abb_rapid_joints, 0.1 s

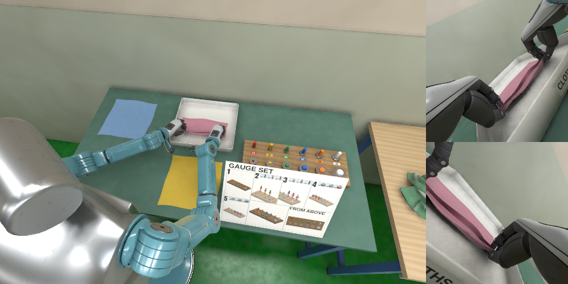R joints 29 13 -26 78 -16 -42 34, 636 -208 865, 42 -14 -90, 91 4 42, 1, tips 16 40 123, 21 56 125, 4 56 125. L joints 39 4 -53 71 -18 -43 59, 603 -14 865, 40 -13 -91, -89 15 -42, 2, tips 16 -40 122, 21 -56 124, 4 -58 124. Torso joints 363. Base. Camera 42 -395 1834, 48 19 -86, 33 -94 -2
T_ROB_R: MoveAbsJ [29.1,12.8,-25.9,77.5,-15.9,-41.6,33.6], vmax, fine, tool0;
T_ROB_R: g_MoveTo 1.1;
T_ROB_R: Set_thumb [15.5,39.9,123.2];
T_ROB_R: Set_index [21.0,55.6,124.9];
T_ROB_R: Set_middle [4.0,56.5,124.6];
T_ROB_L: MoveAbsJ [38.8,3.6,-53.1,70.5,-18.0,-43.0,58.8], vmax, fine, tool0;
T_ROB_L: g_MoveTo 1.8;
T_ROB_L: Set_thumb [15.7,-40.4,122.0];
T_ROB_L: Set_index [20.8,-56.2,123.9];
T_ROB_L: Set_middle [4.1,-58.2,124.2];
Set_torso [363.4];
Set_base [0.0,0.0,0.0];

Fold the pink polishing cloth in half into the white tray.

T_ROB_R: MoveAbsJ [29.0,12.8,-25.9,77.7,-15.9,-41.7,33.6], vmax, fine, tool0;
T_ROB_R: g_MoveTo 0.0;
T_ROB_R: Set_thumb [15.5,41.5,122.7];
T_ROB_R: Set_index [21.0,55.1,124.4];
T_ROB_R: Set_middle [4.1,57.0,124.2];
T_ROB_L: g_MoveTo 1.7;
T_ROB_L: Set_thumb [15.7,-38.8,122.5];
T_ROB_L: Set_index [20.7,-57.2,123.9];
T_ROB_L: Set_middle [4.1,-59.5,124.1];
Set_base [-0.2,0.2,0.0];
